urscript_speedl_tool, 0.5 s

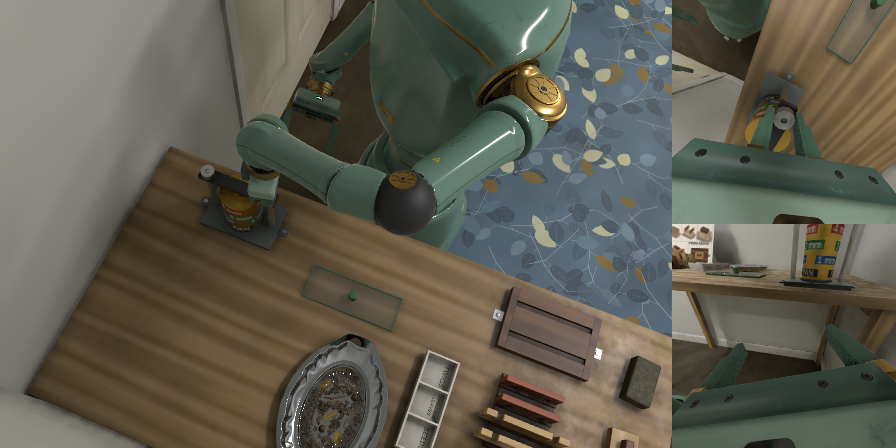R 6 1315 780, -20 13 -97, -95 -26 16, 110. L -70 1106 529, 0 100 0, -14 0 -99, 27. Base. Camera 2083, 5 92 39, 100 -6 0

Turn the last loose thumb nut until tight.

speedl(in_tool([0.000, 0.000, 0.000, 0.00, 0.00, 0.00]), a=5) # right
rq_move(0) # right
speedl(in_tool([0.000, 0.000, 0.001, 0.01, 0.00, -1.80]), a=5) # left
rq_move(170) # left
set_base([0.000, 0.000, 0.000])
